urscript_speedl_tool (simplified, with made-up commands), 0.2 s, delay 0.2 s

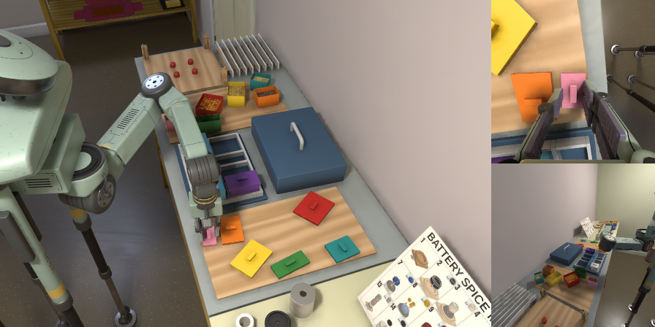R -111 1041 781, 0 100 0, -99 0 -13, 32. Base. Camera 1082, 0 70 71, 100 1 0

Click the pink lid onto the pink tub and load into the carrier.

speedl(in_tool([0.000, 0.003, 0.002, 0.00, 0.00, 0.00]), a=5)
rq_move(255)
set_base([0.000, 0.000, 0.00])
